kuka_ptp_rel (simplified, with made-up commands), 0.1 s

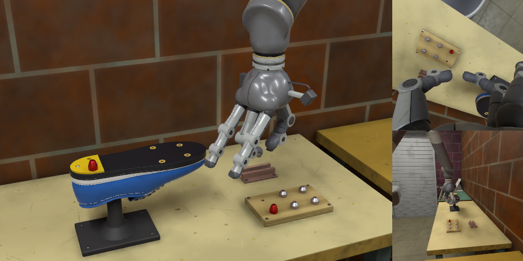R joints 17 30 29 122 -35 39 -75, 503 63 165, 0 0 -100, -8 100 0, 21, tips 0 -23 158, 30 124 157, 0 21 160, -30 124 157. Torso joints 827. Base. Camera -113 767 626, 70 -59 -41, -65 -76 -1

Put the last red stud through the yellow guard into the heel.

PTP_REL {A1 -0.95, A2 2.33, A3 -2.19, A4 0.46, A5 -1.36, A6 -3.36, A7 2.11}
